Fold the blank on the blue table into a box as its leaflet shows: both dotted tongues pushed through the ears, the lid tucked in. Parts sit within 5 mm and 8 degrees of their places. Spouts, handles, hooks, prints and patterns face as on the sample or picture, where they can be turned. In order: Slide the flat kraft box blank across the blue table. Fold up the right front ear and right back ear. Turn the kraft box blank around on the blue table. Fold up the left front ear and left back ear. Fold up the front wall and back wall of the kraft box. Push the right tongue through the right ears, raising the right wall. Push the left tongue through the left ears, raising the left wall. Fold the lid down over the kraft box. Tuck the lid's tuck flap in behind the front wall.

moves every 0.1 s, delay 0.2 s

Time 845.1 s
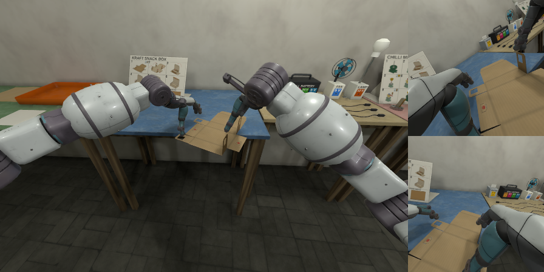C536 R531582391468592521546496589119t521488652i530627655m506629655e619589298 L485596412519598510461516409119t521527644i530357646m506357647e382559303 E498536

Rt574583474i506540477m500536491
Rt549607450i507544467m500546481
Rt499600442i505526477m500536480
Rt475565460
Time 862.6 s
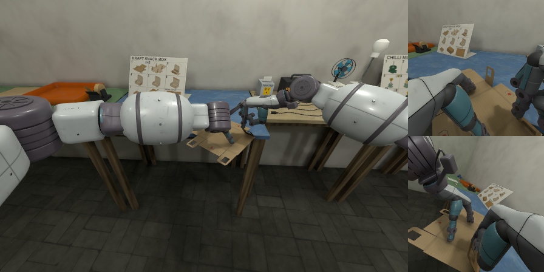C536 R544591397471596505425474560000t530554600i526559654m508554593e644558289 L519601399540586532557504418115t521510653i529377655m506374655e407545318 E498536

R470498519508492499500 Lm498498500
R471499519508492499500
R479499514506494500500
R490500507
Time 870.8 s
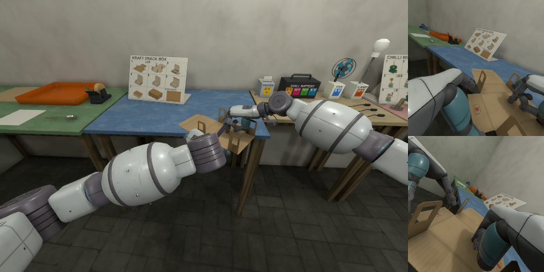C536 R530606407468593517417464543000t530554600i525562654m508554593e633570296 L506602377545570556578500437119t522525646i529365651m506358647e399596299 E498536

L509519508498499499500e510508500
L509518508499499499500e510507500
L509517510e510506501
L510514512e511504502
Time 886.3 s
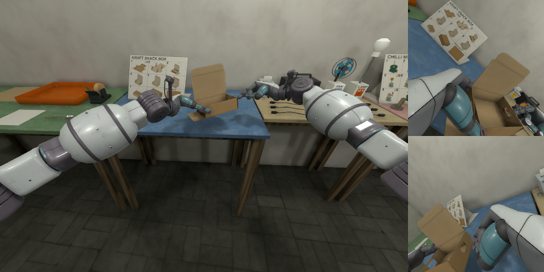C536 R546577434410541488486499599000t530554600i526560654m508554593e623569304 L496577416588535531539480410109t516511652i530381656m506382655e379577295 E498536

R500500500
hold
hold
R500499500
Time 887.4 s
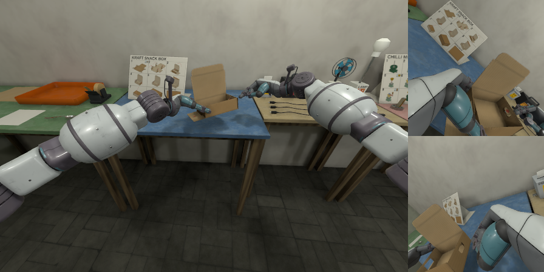C536 R547576434412545488487502599000t530554600i526560654m508554593e623566305 L496577416588535531539480410109t516511652i530381656m506382655e379577295 E498536

Rt496432544i502586480m497573543
Rt494408507i506569474m498596525
Rt498428486i507541477m499577501
Rt498463483i504516488
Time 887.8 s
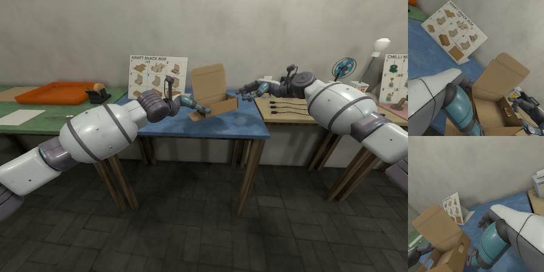C536 R547576434412545487487502599084t525512651i524633649m506600638e623566305 L496577416588535531539480410109t516511652i530381656m506382655e379577295 E498536

Rt498484487m501515494
hold
Rt499498497
Rt499501500i500497502m500499501
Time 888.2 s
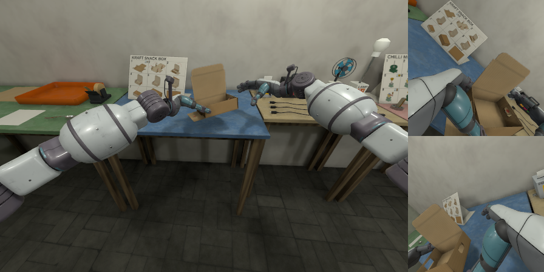C536 R547576434412545488487502599119t522457632i530660631m506659632e623566305 L496577416588535531539480410109t516511652i530381656m506382655e379577295 E498536

R498503499t500505503i500494505m500495505 L500502501
R495506497500499500500t500507508i500491508m500491508 L500504503500501500500
R494511497t500511510i500489510m500489510 L500508504500502501500t501476505i499512502
R494514498500498499500t500512509i500489509m500489509 L500510506500503501500
R494516498t500511507i500488509m500489509 L500511506501503502500
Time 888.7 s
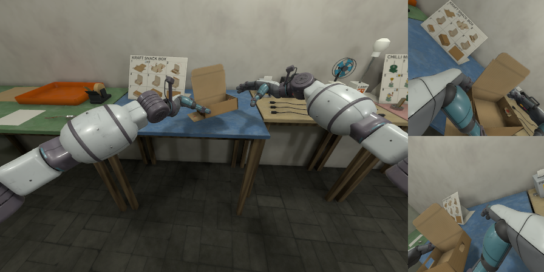C536 R547577434412545487487502599119t521460634i530655635m506656636e623567304 L496578416589535531539480410109t516511652i530381656m506382655e379577295 E498536

R494516498501498500500i500489508m500489508 L500511507501503502500
R494516497t500504503i500490507m500489507 L500511506500503501500e501494503
R494515497501499499500t500503501i500495503m500494503 L500512506500503501500
R490515497500499499500t500502501i500496502m500496502 L500511506500503502500
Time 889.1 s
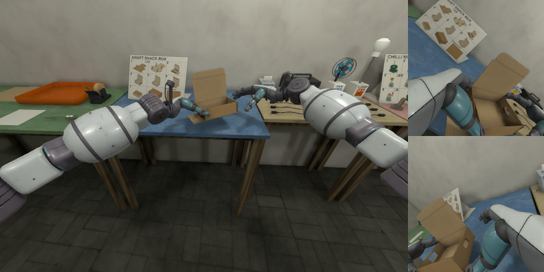C536 R544583432412546485484502599119t522473644i530641647m506642648e622570304 L496582418589537527535482408111t517514651i530381656m506382655e380577296 E498536

R486515497500498499500t500504503 L501512506501503502500
R484516496t500501501 L501511506501503501500
R484516496501498500500t500502501e496505501 L500512506500503501500
R484514496t500502500e496504501 L500509505500503501500
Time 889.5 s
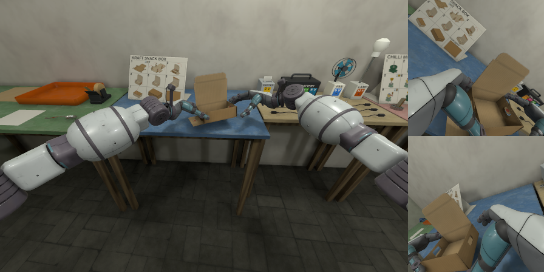C536 R540590431413547484482501598119t522477647i529635651m506635652e620573304 L497587421589539523532483407111t517513651i530381656m506382655e381575298 E498536

R484509497500499499500t500505502i500498501m500499500e495504502 L500506504
R487505497500499499500t500502501i501500500m499500500e496503502 L499504502500501501500
R490502498501498499500i500498500m500499500 L499502501
Ri501499500m500501500 Lt502474506i499511502m500514500
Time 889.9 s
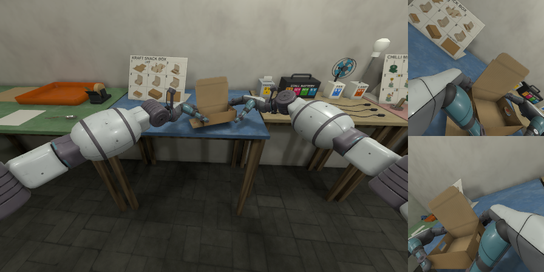C536 R534595430414548482480501598119t521480648i529635651m506635652e618576305 L497591423590540520528484405111t517514651i530381656m506382655e382575299 E498536

hold
Ri501502499m500500501
Rt500503502m500496502
Rt500504503m500495503
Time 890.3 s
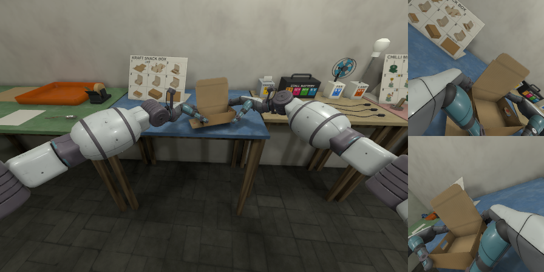C536 R531596429414548482479500598119t521481649i530636650m506635652e617576305 L497592423590540519527484405112t516514651i530381656m506382655e382574299 E498536

Rm500494502
Rt500505502i500501500m500495501
Rt500506502m500495500
Rm500495500
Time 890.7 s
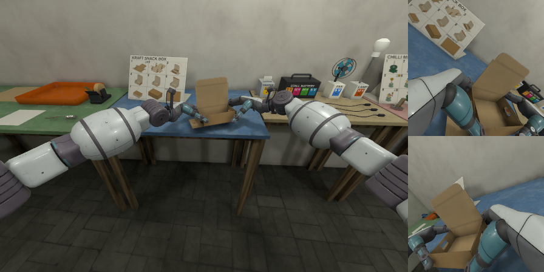C536 R531596429414548481479500598119t521484651i530638649m506630655e617576305 L497592423589540519528484405112t517514651i530381656m506382655e382574299 E498536

Rt500499500i500499500m500495500
Rm500499500
Rt500506502i500493503m500498501
Rt500518504i500489504m500495500
Rt500526505i500484505m500492501
Rm500492500
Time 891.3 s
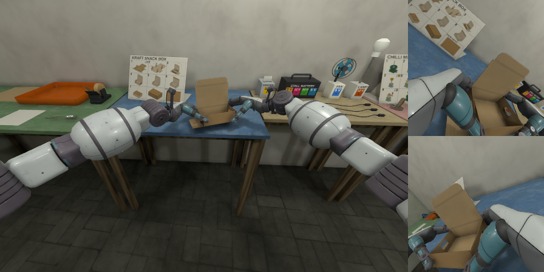C536 R531596429414548481479500598119t521487652i530638649m506625654e617576305 L497592423589540519528484405112t517514651i530381656m506382655e382574299 E498536

Rt500522503i500483505m500488500
Rt500521503
hold
hold
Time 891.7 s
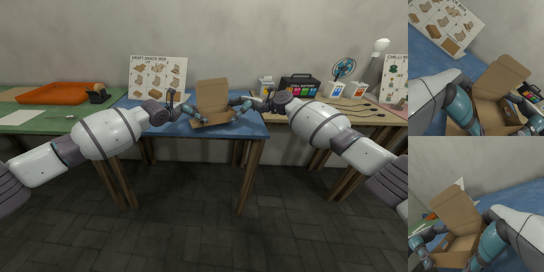C536 R531596429414548481479500598115t521494654i530634650m506624655e617576305 L497592423589540519528484405112t517514651i530381656m506382655e382574299 E498536

Lt501485504i500507501m500508500
Lt500497501i500501500m500501500
Lt500501500i500499500m500499500
hold
Lt500501499i500499500m500499500
Lm500499500
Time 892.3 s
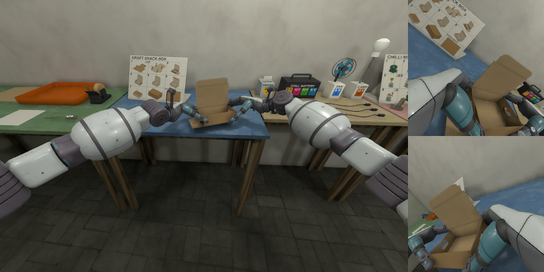C536 R531596429414548482479500598114t521494654i530634650m506624655e618576305 L497592423589540520528484405115t516516651i530379656m506381655e382574299 E498536

Lt501504498i500497499m500496500
Lt502506497i500490496m500489499
Lt503505498i500487495m500485497
Lt503501499i500491496
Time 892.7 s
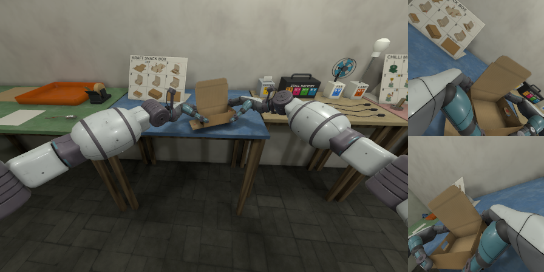C536 R531596429414548481479500598114t521494654i531633650m506624655e617576305 L497592423589540519528484405119t517517650i530377655m506379655e383574299 E498536

Ri498486505 Lt503498501
Li500499500
L497500499i500499500
L491498498
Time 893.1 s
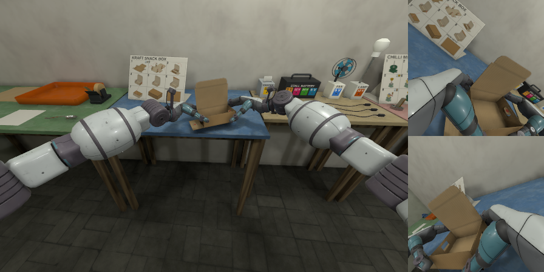C536 R531596429415548481479500598114t521494654i530635650m505624655e617576305 L497592423589540519528484405119t521519649i530366651m506365652e383574299 E498536

L483496496
L477493495
L477493494e482491489
L480494495e485491491
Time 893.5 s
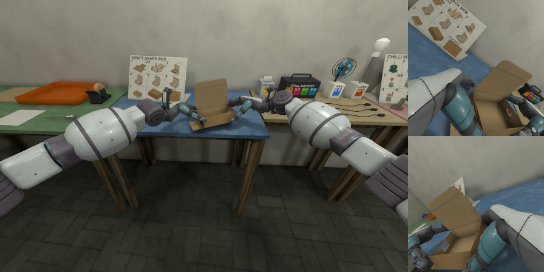C536 R531596429414548481479500598115t521494654i530636650m505623655e617576305 L492591422589540520528484405119t521518649i530366651m506365652e380574297 E498536

L486496497e489494493
L492498499
hold
hold
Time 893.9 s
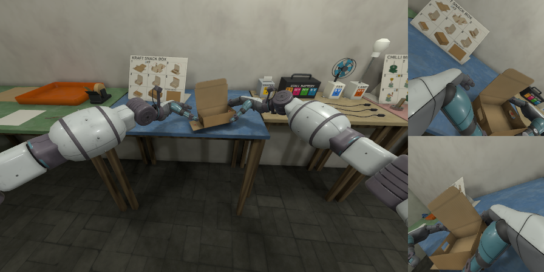C536 R531596429415548481479500598115t521494654i530636650m505623655e617576305 L485589420589540520528484405119t521518649i530366651m506365652e374571294 E498536

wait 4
L500499500
hold
hold
hold
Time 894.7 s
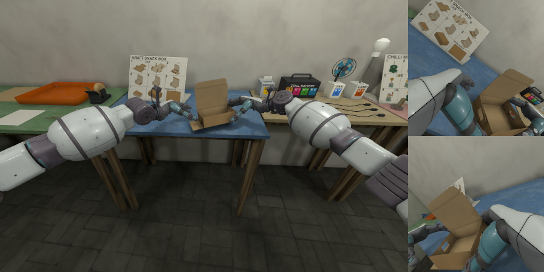C536 R531596429415548481479500598115t521494654i530636650m505623655e617576305 L484588420589540519528484405119t521518649i530366651m506365652e374571293 E498536

Rt499520504m502489501
Lt500499501i498501501m500516500
Lt500498502i495503502m500545491
Ri498486504 Lt500494503i493504502m502574461
Lt501495502i494505501m503562444
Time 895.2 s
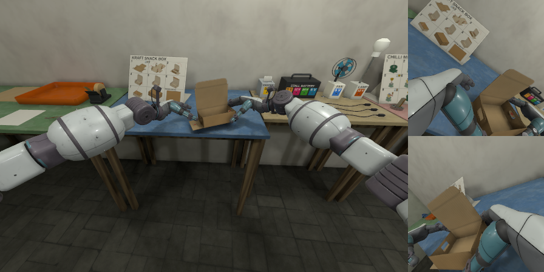C536 R531596429415548481479500598118t520491653i530635651m506623655e617576305 L484588420589540519528484405119t521519649i530365651m506368652e374570293 E498536

Lt500497501m503534452
hold
Lm500502492
hold
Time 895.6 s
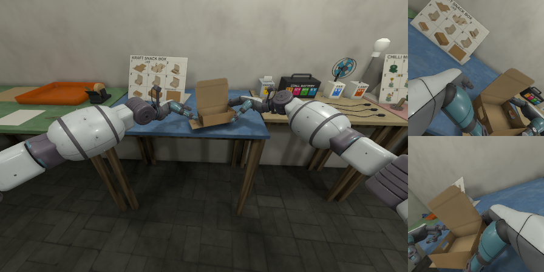C536 R531596429415548481479500598119t520490653i530635650m506624655e617576305 L484588420589540519528484405086t522513652i522371653m508444601e374571293 E498536

Rt501524504
hold
hold
hold
hold
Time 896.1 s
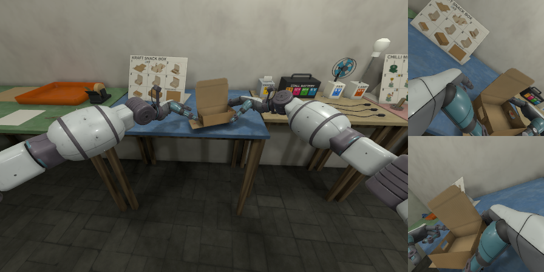C536 R531596429415548481479500598116t521493654i529635650m506624655e617576305 L484588420589540519528484405085t521514652i522371653m508446593e374571293 E498536

hold
R500498499499500501500 L497500494503502505500t500493501i499509502
R501495499 L494500488505503510500t500489501i499512502
R501493498499501502500 L493497485507504513500t500487501
R501491498499502502500 L494496485507505513500t500493500i500507500
R502492498498502502500 L494495485506505513500t500497500i500502500
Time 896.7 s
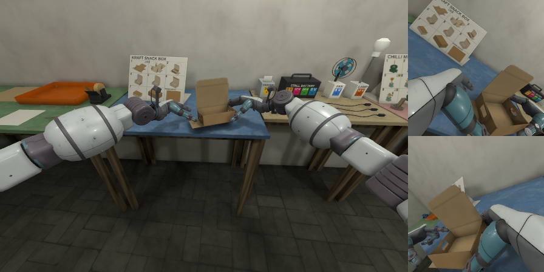C536 R531595429414548481479501598116t521493654i529635650m506624655e618576305 L483589418587546519527489404075t521508653i521378654m508446593e372569292 E498536

R503491499499501502500 L493495486506504513500t500494501i501507501m500500499
R502491498499501502500 L493494486506504513500t500498500i500501500m500499500e489484494
R502492498499502502500 L492495486506505513500i500501500m500500501
R502491498498502502500 L495496487506505513500m500500501
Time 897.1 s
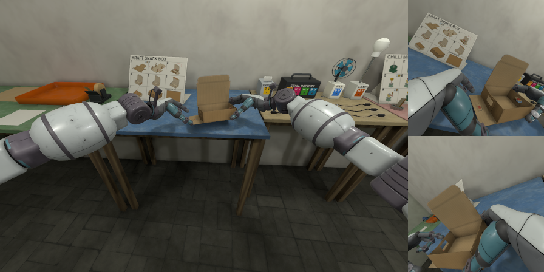C536 R532591428412545482481502598116t521493654i529635650m506624655e620575304 L480587412578559519522503402064t522500653i521385655m508446593e367565289 E498536

R502492498498501503500 L498500488506505513500
R501491498499501503500 L501503489506504513500
R502493498499501502500 L503505489506504513500
R502491498499501502500 L504505489506505513500
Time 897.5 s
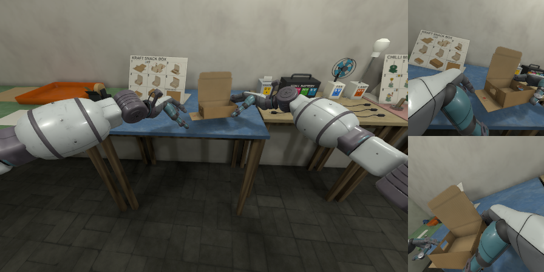C536 R532588427411542483483503598116t521493654i529635650m506624655e622575303 L477587407567571521514515402062t522498653i521386655m508446593e364560287 E498536

R502492498498501502500 L503504490506505512500
R501495499 L501503494504503508500
hold
L500500500
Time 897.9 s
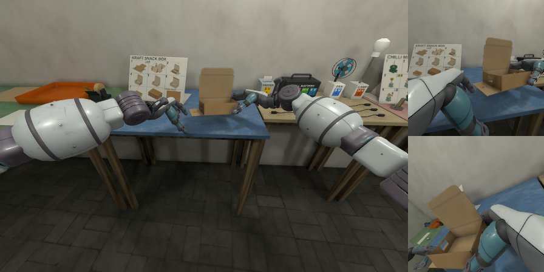C536 R533584427409539484484505599116t521493654i529635650m506624655e623574302 L478589402555580524504526403062t522498653i521386655m508446593e363559287 E498536

hold
hold
hold
R500500500500501500500
hold
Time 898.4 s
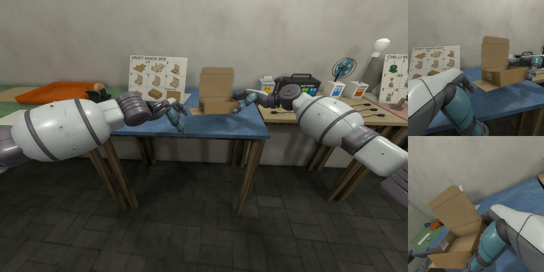C536 R533584427409538484485505599116t521493654i529635650m506624655e623574302 L478589402553582524503527404062t522498653i521386655m508446593e363559287 E498536

hold
Rt501523503m500487500 L508503500499499500500t500497500i500501500e505499505
Rt501525504i499485505 L516505501t500493500i500505500e510501510
L515498504499499499500t500490500i500508500
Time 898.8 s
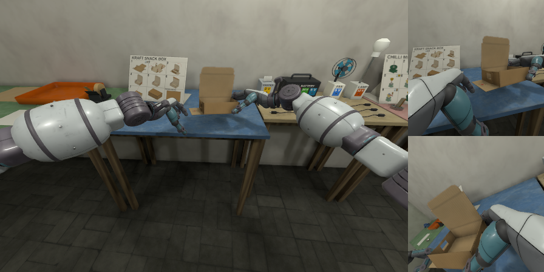C536 R533584427409538485485505599116t521493654i529635650m506624655e624574302 L478589402553581524503527404062t522498653i521386655m508446593e363559287 E498536

Ri499484505 L508489507500499498500t500489500i500510500
L505481508501499494500t500495500i500510500
L507482507502498491500t500496500i500505500
L509487508503497487500t499500500i501500500
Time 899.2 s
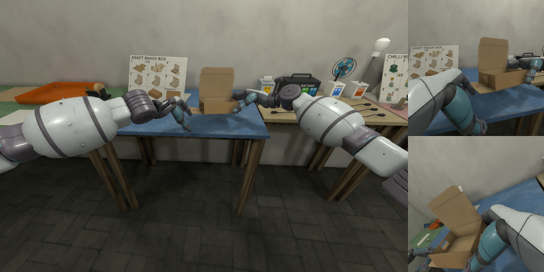C536 R533584427409538485485505599118t521492653i529636650m505624655e624574302 L483587404554581524505526404047t522488653i521395655m508446593e366558290 E498536

L511491508504497484500t500493500i501506500m500500498
L510496507504497481500t501485499i502514499m500501496e505533494
L510498506505496481500t501479498i502520498e507539493
L510500504505496481500t500502500i500497500m500500501
